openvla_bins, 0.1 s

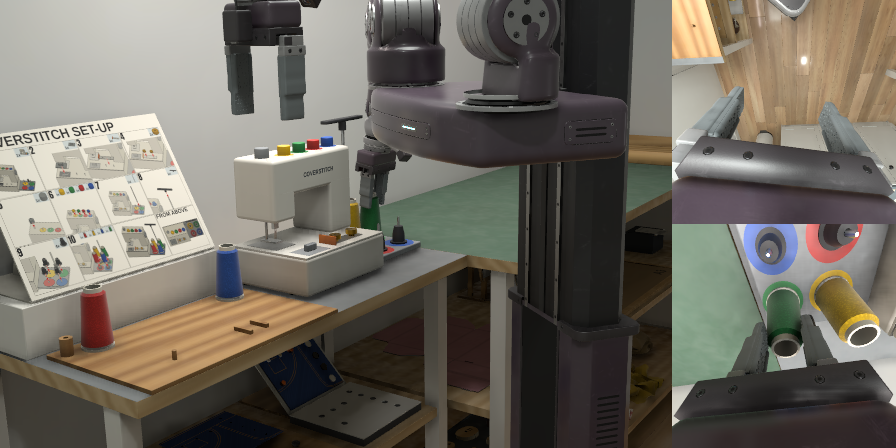R 85 -55 2114, -8 95 31, -62 19 -76, 41. L -84 -141 1085, 3 97 22, 63 15 -76, 94. Base. Camera 537, -3 -97 -23

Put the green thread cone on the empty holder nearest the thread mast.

128 128 128 128 128 128 96 128 128 128 128 128 128 255 128 128 128
